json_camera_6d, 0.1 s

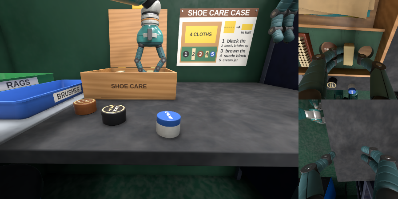R 293 -129 225, 1 95 30, 1 -30 95, 63, tips 0 -41 145, 12 40 147, -12 40 147. L 3 -102 449, 0 95 30, 100 0 -1, 19, tips 0 19 145, 12 -17 146, -12 -17 146. Base. Head 0 17. Camera 124, 0 -96 -29
{"right": {"position": [0.293, -0.129, 0.225], "rotation": [-1.000, 0.003, 0.012, 0.010, -0.298, 0.955], "gripper": 0.063, "thumb": [0.000, -0.041, 0.145], "index": [0.012, 0.040, 0.147], "middle": [-0.012, 0.040, 0.147]}, "left": {"position": [0.003, -0.102, 0.449], "rotation": [0.015, -0.302, 0.953, 1.000, 0.003, -0.015], "gripper": 0.019, "thumb": [0.000, 0.019, 0.145], "index": [0.012, -0.017, 0.146], "middle": [-0.012, -0.017, 0.146]}, "base": [0.000, 0.000, 0.000], "head": [0.000, 0.299]}

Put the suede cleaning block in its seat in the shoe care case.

{"right": {"position": [0.293, -0.129, 0.225], "rotation": [-1.000, 0.003, 0.012, 0.010, -0.298, 0.955], "gripper": 0.064, "thumb": [0.000, -0.041, 0.145], "index": [0.012, 0.040, 0.147], "middle": [-0.012, 0.040, 0.147]}, "left": {"position": [0.003, -0.100, 0.449], "rotation": [0.015, -0.302, 0.953, 1.000, 0.002, -0.015], "gripper": 0.004, "thumb": [0.000, 0.010, 0.142], "index": [0.012, -0.011, 0.144], "middle": [-0.012, -0.011, 0.144]}, "base": [0.000, 0.000, 0.000], "head": [0.002, 0.297]}
